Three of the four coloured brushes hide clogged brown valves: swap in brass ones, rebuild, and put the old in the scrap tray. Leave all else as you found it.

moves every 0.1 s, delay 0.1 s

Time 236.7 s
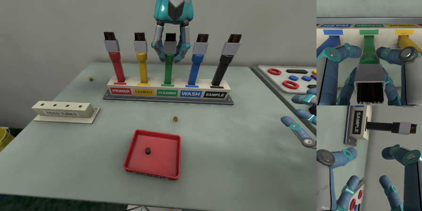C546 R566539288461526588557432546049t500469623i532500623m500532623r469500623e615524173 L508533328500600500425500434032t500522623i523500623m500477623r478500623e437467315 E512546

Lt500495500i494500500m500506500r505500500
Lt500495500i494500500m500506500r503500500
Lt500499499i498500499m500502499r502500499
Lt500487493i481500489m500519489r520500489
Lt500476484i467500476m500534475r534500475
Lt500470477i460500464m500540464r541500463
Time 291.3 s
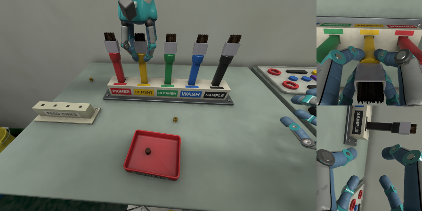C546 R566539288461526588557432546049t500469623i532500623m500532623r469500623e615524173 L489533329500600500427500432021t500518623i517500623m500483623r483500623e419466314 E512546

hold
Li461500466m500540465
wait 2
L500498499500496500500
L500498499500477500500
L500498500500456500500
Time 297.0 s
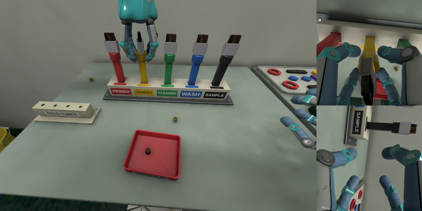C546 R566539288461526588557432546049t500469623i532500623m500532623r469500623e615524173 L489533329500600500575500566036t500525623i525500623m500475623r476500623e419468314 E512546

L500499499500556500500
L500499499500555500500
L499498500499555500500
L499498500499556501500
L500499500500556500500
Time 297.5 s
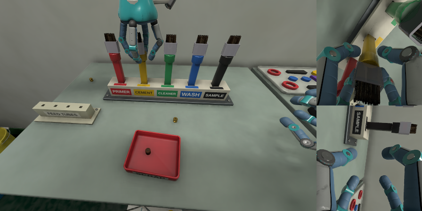C546 R566539288461526588557432546049t500469623i532500623m500532623r469500623e615524174 L489533329500600500595500469036t500525623i525500623m500475623r476500623e419467314 E512546

L500499499500556500500
L500499499499556500500
L500498500499556501500
L500499500500556501500
L500499499500556500500
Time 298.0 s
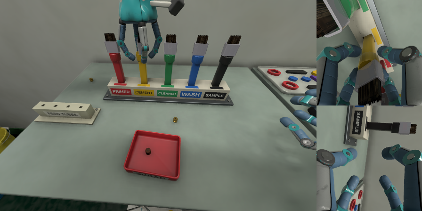C546 R566539288461526588557432546049t500469623i532500623m500532623r469500623e615524174 L489533329500600500520500402036t500525623i525500623m500475623r476500623e419467314 E512546

L500499499499543500500
L500498499499521500500
L500498499500506500500
hold
hold
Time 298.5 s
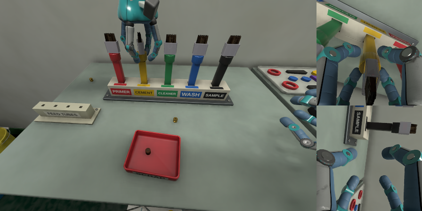C546 R566539288461526588557432546049t500469623i532500623m500532623r469500623e615524173 L489533329500600500461500408036t500525623i525500623m500475623r476500623e419467314 E512546

L500499500500499500500t500495500i495500500m500504500r504500500
L500499500500498500500
L500499500500497500500t500495500i495500500m500504500
L500499499500493500500t500495500i495500500m500504500r504500500
L500499499500475500500t500495500i495500500m500504500r504500500
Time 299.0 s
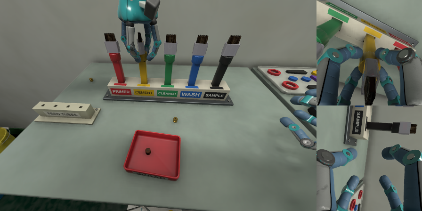C546 R566539288461526588557432546049t500469623i532500623m500532623r469500623e615524173 L489533329500600500463500407028t500520623i521500623m500478623r479500623e419467314 E512546

L500499499501455500500t500501500i495500500m500499500r504500500
L499499500501445500500t500494497i491500496m500508497r508500497e499498500
L499499500501444499500t500482489i475500484m500525485r524500485
L500499500501444499500t500472481i463500470m500538472r537500471
L500498499500444500500t500470478i461500465m500540467r539500466
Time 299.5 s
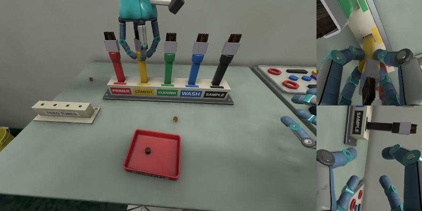C546 R566539288461526588557432546049t500469623i532500623m500532623r469500623e615524174 L489532329500600500538500408023t500517622i517500623m500481622r481500623e419466314 E512546

L500498499500444500500t500471479m500539468
L500498499501444500500i462500466
L500498499501444500500i462500467r538500468
L500498499501443499500t500472480
L500498500501444499500
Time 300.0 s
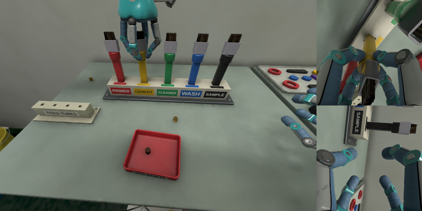C546 R566539288461526588557432546049t500469623i532500623m500532623r469500623e615524173 L489532329500600500599500486021t500516622i516500622m500482622r482500622e419467314 E512546

L500498500501445500500
L500498499501444500500e500497500
L500498499501444500500
L499498500500444500500
L500498500500444499500
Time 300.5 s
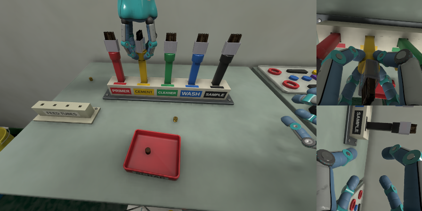C546 R566539288461526588557432546049t500469623i532500623m500532623r469500623e615524173 L489532329500600500561500579021t500516622i516500622m500482622r482500622e419466314 E512546

L500498499501445499500
L500498499501445500500
L500498499501444500500
L500498499501444500500
L499499499500445500500
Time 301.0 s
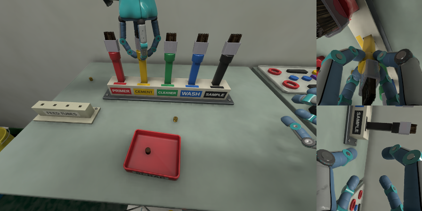C546 R566539288461526588557432546049t500469623i532500623m500532623r469500623e615524173 L489532329500600500462500593021t500516622i516500622m500482622r482500622e419467314 E512546

L500499500500448500500
L500499500501467500500
hold
L499499499500498500500
hold
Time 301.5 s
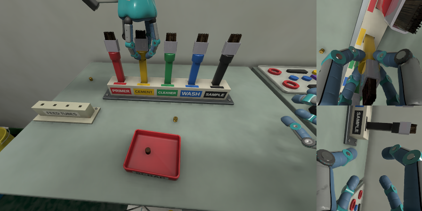C546 R566539288461526588557432546049t500469623i532500623m500532623r469500623e615524174 L489532329500600500411500546021t500516622i516500622m500482622r482500622e419468314 E512546

hold
Lt500478486i468500477m500532478r531500478
Lt500492496i488500494m500512494r512500494
Lt500501500i501500500m500499500r499500500
L500498500t500502500i502500500m500498500r498500500
Lt500503500i503500500m500497500r497500500
Lt500503500i503500500m500497500r497500500
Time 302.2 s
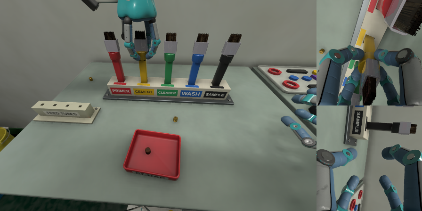C546 R566539288461526588557432546049t500469623i532500623m500532623r469500623e615524173 L489532329500600500411500546026t500519622i519500623m500479622r480500622e419468314 E512546

hold
Lt500502500i503500500m500499500
L500499499500504500500t500503500i503500500m500499500r498500500
L500499499500523500500
L500499499500544500500t500502501m500499501r498500501
L500499499499554501500m500499501e500494500
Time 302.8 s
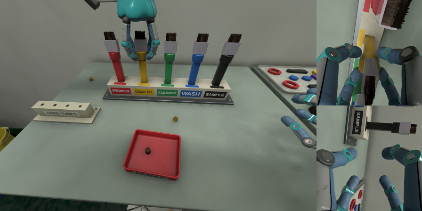C546 R566539288461526588557432546049t500469623i532500623m500532623r469500623e615524174 L489532329500600500425500566033t500523622i524500623m500477622r476500622e419468314 E512546

L500499500499555501500
L500498500500555500500t500501500i501500500
L500498499500556500500
L499499499499556500500
L500499499499556500500
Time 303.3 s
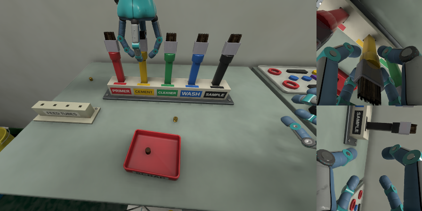C546 R566539288461526588557432546049t500469623i532500623m500532623r469500623e615524174 L489532329500600500518500598036t500525623i525500623m500476623r475500623e419466314 E512546

L500499500500555500500
L500498500500555500500
L499498499500556501500
L500499499500556501500
L500499499499556500500
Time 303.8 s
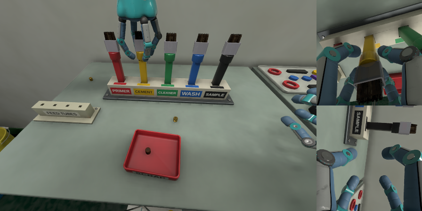C546 R566539288461526588557432546049t500469623i532500623m500532623r469500623e615524174 L489532329500600500594500534036t500525623i525500623m500476623r475500623e419466314 E512546

L500499500499556500500
L499499500499556500500
L500499499500556500500
L500498499500555500500
L500498500500556501500
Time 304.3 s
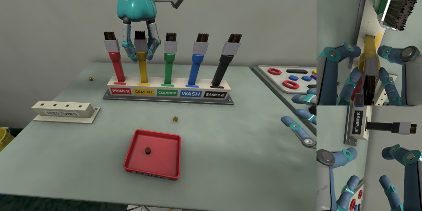C546 R566539288461526588557432546049t500469623i532500623m500532623r469500623e615524174 L489532329500600500576500436036t500525623i525500623m500476623r475500623e419466314 E512546

L500499500499556501500
L500499499499552500500
L500499499500532500500
L499499500500512500500
hold
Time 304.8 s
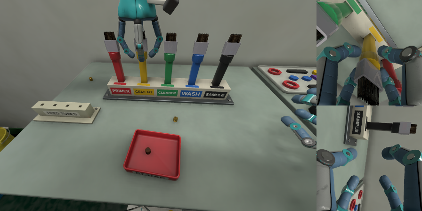C546 R566539288461526588557432546049t500469623i532500623m500532623r469500623e615524174 L489532329500600500506500400036t500525623i525500623m500476623r475500623e419466314 E512546

L500498499
L500498499
hold
Lt500495500i496500500m500505500r506500500
L500500500500499500500
L500500499500498500500t500495500i496500500m500506500r506500500
L500499499500496500500t500495500i495500500m500506500r506500500
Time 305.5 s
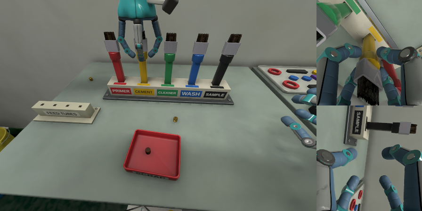C546 R566539288461526588557432546049t500469623i532500623m500532623r469500623e615524174 L489532329500600500506500400030t500522623i523500623m500478623r478500624e419466314 E512546

L500499499501484500500t500495500m500506500r506500500e500496500
L500499500501464500500t500499500i499500500m500502499r502500499
L500499500500450500500t500488493i483500491m500519489r519500489
L500499499500445499500t500477485i468500478m500534476r533500476
L500498499501444500500t500470477i460500465m500541463r541500463
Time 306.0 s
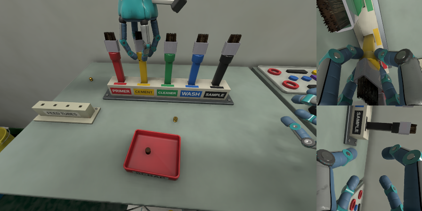C546 R566539288461526588557432546049t500469623i532500623m500532623r469500623e615524174 L489532329500600500552500414023t500519623i520500623m500482624r482500623e419466314 E512546

L500498499501444500500i461500467m500540464r539500465
L500498500501444500500t500471479i462500468m500540465r539500466
L499498500501445499500
L500498500501445499500t500472480
L500498499501444500500
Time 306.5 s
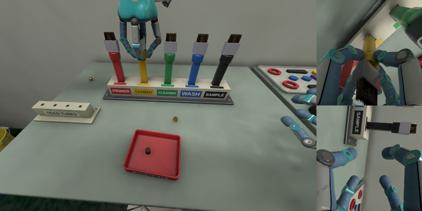C546 R566539288461526588557432546049t500469623i532500623m500532623r469500623e615524174 L489532329500600500600500501020t500517622i518500622m500483623r484500622e419467314 E512546

L500498499501444500500
L500498500501444500500e500498500
L500498500501444499500
L500498500501443499500
L499498499500444500500
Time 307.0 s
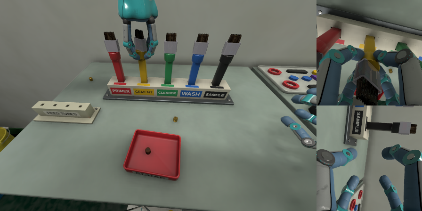C546 R566539288461526588557432546049t500469623i532500623m500532623r469500623e615524174 L489532329500600500549500587020t500517622i518500622m500483623r484500622e419467314 E512546

L499498499500445500500
L500498499501445500500
L500499499501444500500
L500499499501444500500
L500499500501444500500
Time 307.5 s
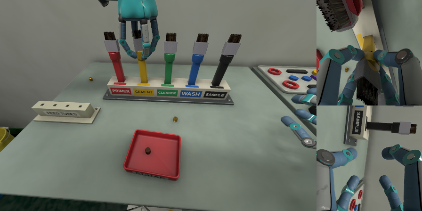C546 R566539288461526588557432546049t500469623i532500623m500532623r469500623e615524174 L489532329500600500449500586020t500517622i518500622m500483622r484500622e419468314 E512546

L500499500500457500500e500497500
L499499499500479500500
hold
hold
hold
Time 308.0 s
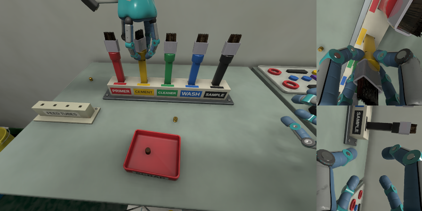C546 R566539288461526588557432546049t500469623i532500623m500532623r469500623e615524174 L489532329500600500409500542020t500517622i518500622m500483622r484500622e419467314 E512546

L500498500t500484492i477500488m500524486r523500487
Lt500499500i499500500m500501500r501500500
Lt500501500i501500500m500499500r499500500
Lt500502500i502500500m500498500r498500500
Lt500503499i503500499m500497499r497500499
Lt500503499
hold
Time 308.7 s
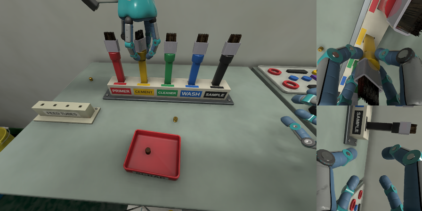C546 R566539288461526588557432546049t500469623i532500623m500532623r469500623e615524174 L489532329500600500409500542027t500520623i521500623m500480623r480500623e419467314 E512546

Li501500500m500497500r497500500
L500499499500512500500t500502501i501500501m500497501r497500501
L500499499500535500500i501500501r497500501
L500499499499550500500t500502501i501500501
L499499499499555501500m500499500
